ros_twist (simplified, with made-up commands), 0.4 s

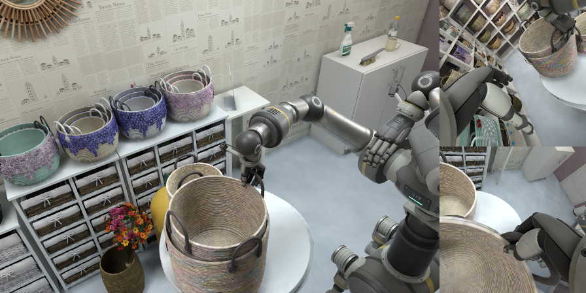R 666 -341 1153, 32 7 -95, -86 -40 -32, 2, tips 13 31 104, 18 45 106, 7 45 105, -10 41 102, -24 41 92. L 429 -62 1352, 0 0 -100, -100 0 0, 81, tips 13 10 103, 18 -89 104, 3 -90 105, -11 -90 102, -24 -88 86. Camera 1154 306 1935, -41 -67 -61, -84 54 -3

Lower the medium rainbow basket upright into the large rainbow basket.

right_twist: {linear: {x: 0.002, y: -0.004, z: -0.003}, angular: {x: 0.00, y: 0.01, z: -0.03}}
right_gripper: {position: 0.000}
right_thumb: {thumb_x: 0.000, thumb_y: 0.000, thumb_z: 0.000}
right_index: {index_x: 0.000, index_y: 0.000, index_z: 0.000}
right_middle: {middle_x: 0.000, middle_y: 0.000, middle_z: 0.000}
right_ring: {ring_x: 0.000, ring_y: 0.000, ring_z: 0.000}
right_little: {little_x: 0.000, little_y: 0.000, little_z: 0.000}
left_twist: {linear: {x: 0.000, y: 0.000, z: 0.000}, angular: {x: 0.00, y: 0.00, z: 0.00}}
left_gripper: {position: 0.081}
left_thumb: {thumb_x: 0.000, thumb_y: 0.000, thumb_z: 0.000}
left_index: {index_x: 0.000, index_y: 0.000, index_z: 0.000}
left_middle: {middle_x: 0.000, middle_y: 0.000, middle_z: 0.000}
left_ring: {ring_x: 0.000, ring_y: 0.000, ring_z: 0.000}
left_little: {little_x: 0.000, little_y: 0.000, little_z: 0.000}
